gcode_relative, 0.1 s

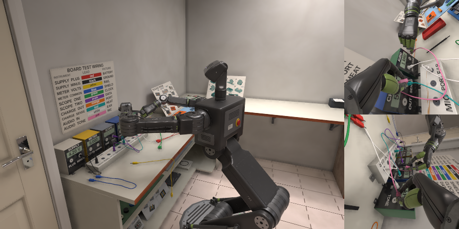R 659 60 109, 61 36 -71, -32 93 19, 1, tips 15 35 125, 16 58 125, 7 45 64, -10 42 57, -22 41 51. L 614 210 133, 36 -7 -93, -63 72 -29, 2, tips 14 -34 125, 16 -57 126, 6 -45 63, -10 -43 57, -22 -42 51. Base. Camera -581 1045 665, 65 -69 -32, -74 -68 -2

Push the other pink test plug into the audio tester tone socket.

T1 G91 G1 X0.6 Y0.4 Z-1.6 A0.0 B0.0 C0.0 S0.0
T2 G91 G1 X0.0 Y0.0 Z0.0 A0.0 B0.0 C0.0 S0.0
